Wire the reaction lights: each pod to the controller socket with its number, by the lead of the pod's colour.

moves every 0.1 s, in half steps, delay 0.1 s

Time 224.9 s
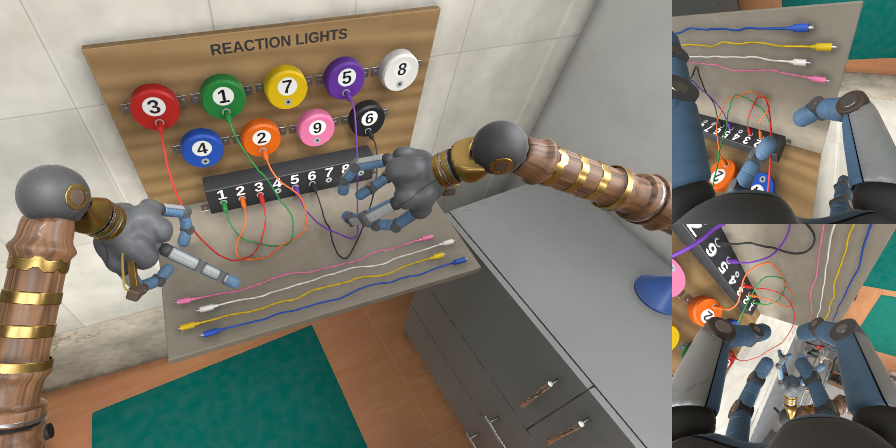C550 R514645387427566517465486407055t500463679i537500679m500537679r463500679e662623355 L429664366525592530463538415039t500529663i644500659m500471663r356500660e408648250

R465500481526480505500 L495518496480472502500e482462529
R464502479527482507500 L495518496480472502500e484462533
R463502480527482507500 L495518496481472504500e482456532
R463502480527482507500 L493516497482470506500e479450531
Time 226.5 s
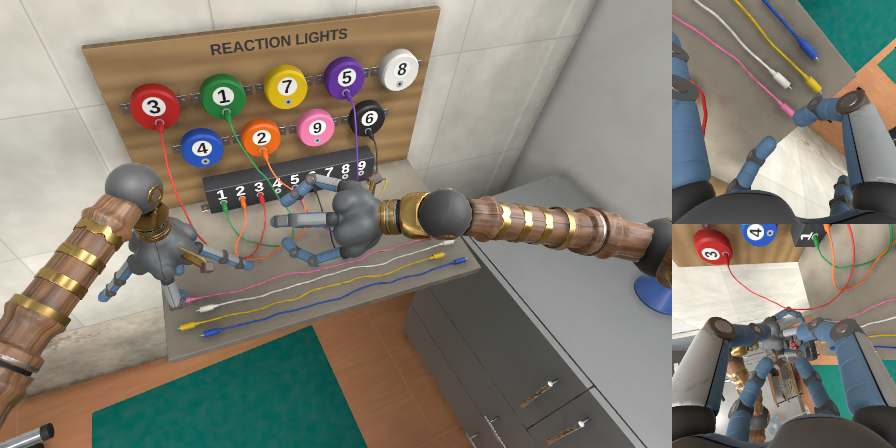C550 R483644374409536522507563423055t500463679i537500679m500537679r463500679e647635357 L426687364500600500529500404039t500529663i644500659m500471663r356500660e398627261

R492500495 L498534497
R495500496 L498520497
L499510498
hold
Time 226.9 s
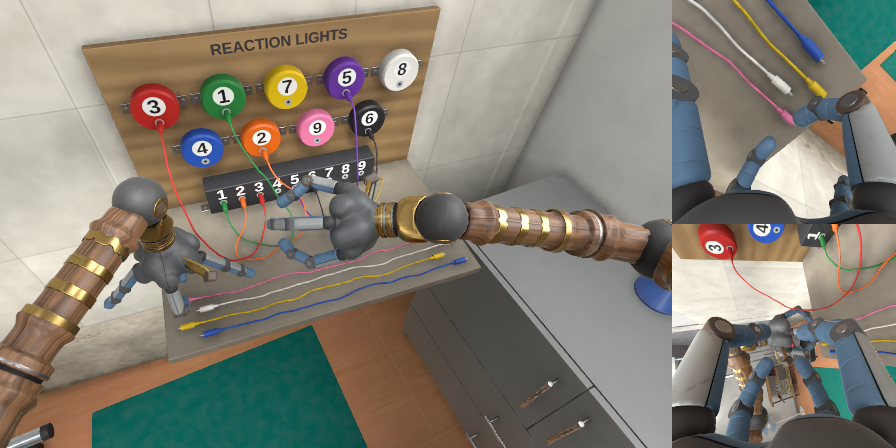C550 R482644373409535522507566425055t500463679i537500679m500537679r463500679e646636357 L426693364500600501529500404039t500529663i644500659m500471663r356500660e400630261

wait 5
L499500498
hold
hold
hold
L496506498t500495500i502500498m500505500r498500498
L492512495500502500500e501492513
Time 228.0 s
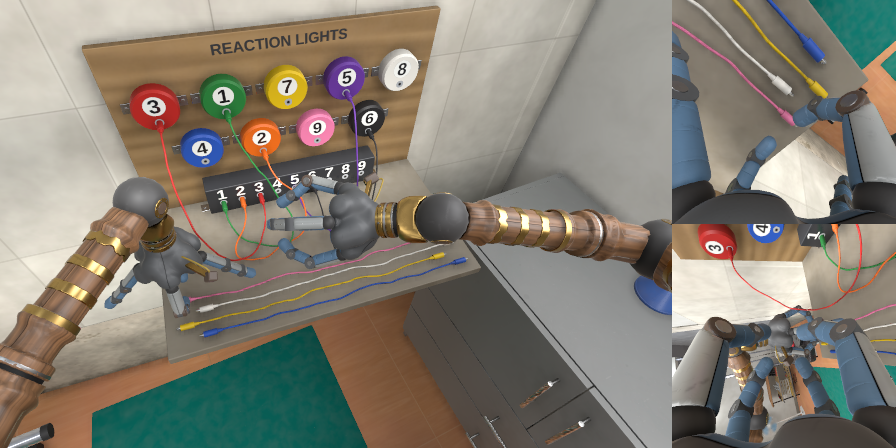C550 R482644373409535522507566425055t500463679i537500679m500537679r463500679e646636356 L426693364500600501529501404039t500529663i644500659m500471663r356500660e400630261

L487522494t500495500m500505500
L482530492498502501500t500495500m500505500
L484536493t500499499m500502499
L490534494500502500500t500497498i501500499m500505497r499500499
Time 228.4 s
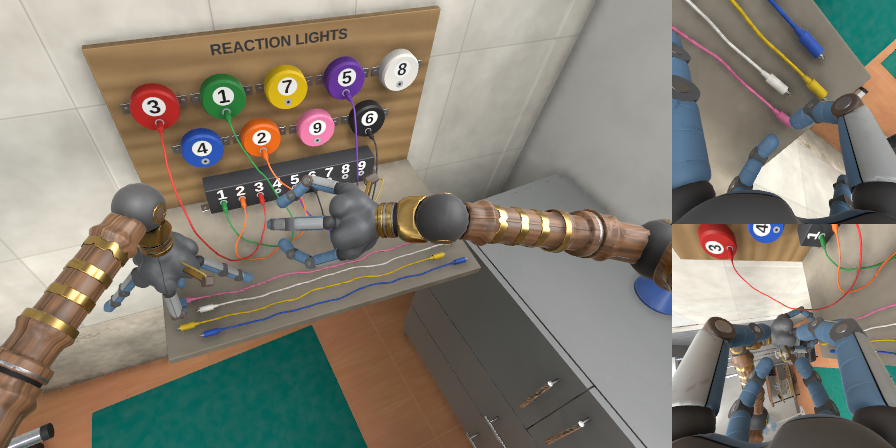C550 R482644373409535522507566425055t500463679i537500679m500537679r463500679e646636356 L423697363500600500527500404027t500523663i643500660m500477663r357500661e400631260

L495530496t500499499i503500497m500501499r497500497
L498524497t500497499i502500498m500503498r498500498
L499514498t500496498i498500501m500505497r501500501
L499506498t500496498i494500505m500506497r505500504
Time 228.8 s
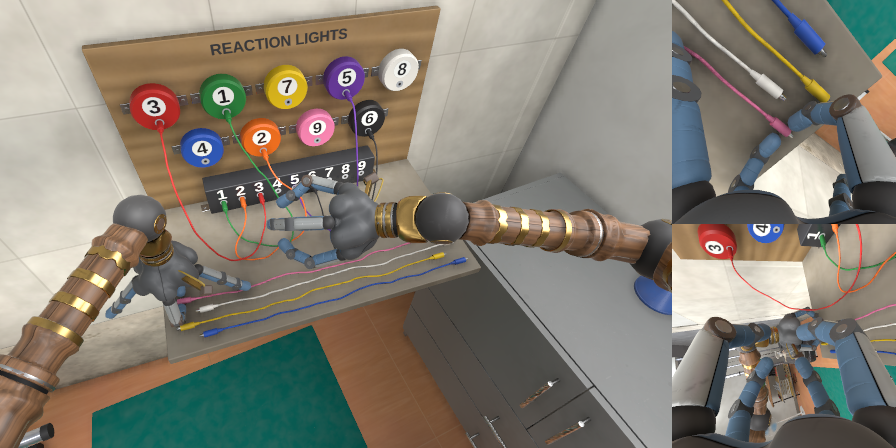C550 R482644373409535522507566425055t500463679i537500679m500537679r463500679e646636356 L422704363500600500526500404021t500520662i642500661m500480661r359500662e401634259

Lt500501502i504500496m500499503r495500495
Lt500501502i504500496m500498502r494500495
Lt500502502i506500495m500496503r493500494
Lt500501501i504500496
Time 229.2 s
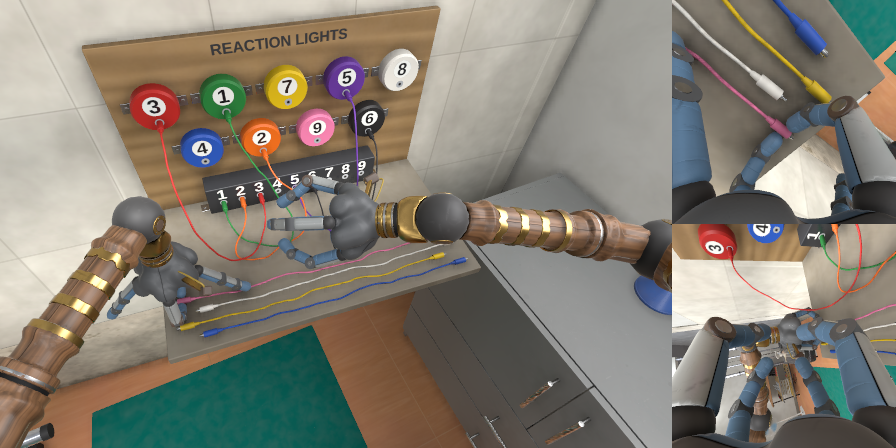C550 R482644373409535522507566425055t500463679i537500679m500537679r463500679e646636356 L422704363501600500526500404017t500519662i642500661m500482662r357500660e401634259

Lt500498501i505500496m500501501
Lt500496501i503500497m500504501
hold
Lt500495500m500505500
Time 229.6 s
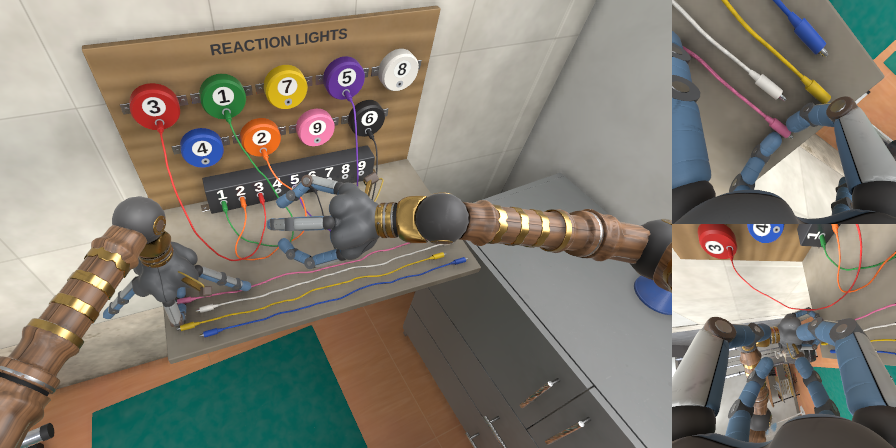C550 R482644373409535522507566425055t500463679i537500679m500537679r463500679e646636356 L422704363501600500526500404015t500517663i643500660m500482663r354500658e401634259

Lt500495500m500505500
Lt500499500m500501500
Lt500496497i501500499m500506496r502500501
Lt500493495i498500502m500511493r505500505
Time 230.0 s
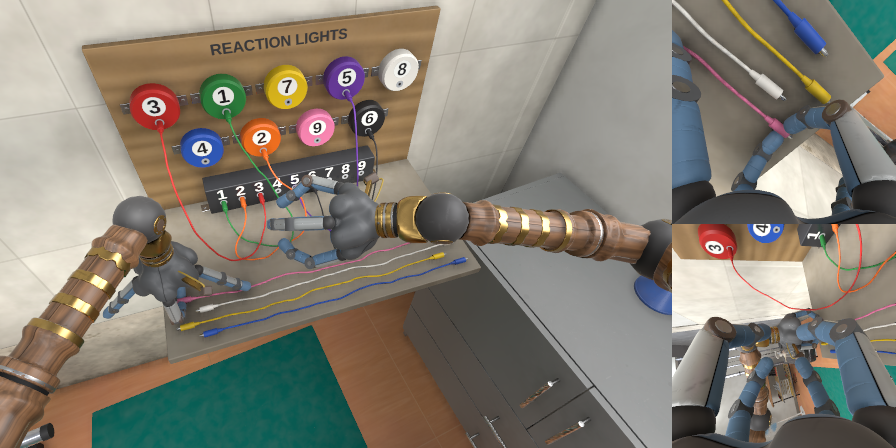C550 R482644373409535522507566425055t500463679i537500679m500537679r463500679e646636356 L422704363500600500526500404009t500513663i643500660m500485664r354500658e401634259

Lt500491494i493500505m500513491r508500506
L499502498i491500507r508500506
L499494498i489500508r508500506
L498480497i490500508r508500506
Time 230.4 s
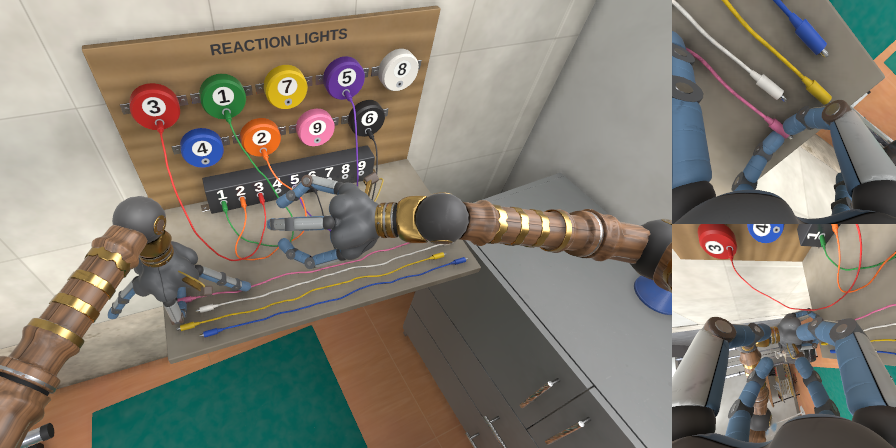C550 R482644373409535522507566425055t500463679i537500679m500537679r463500679e646636356 L422704363501600500526500404007t500512663i641500661m500486663r361500663e401634259

L498464497i492500506r508500505e492474518
L500446500498502501500r508500505e491466524
L508434505499506498500r508500505e492462530
L524432516500514496500r508500505
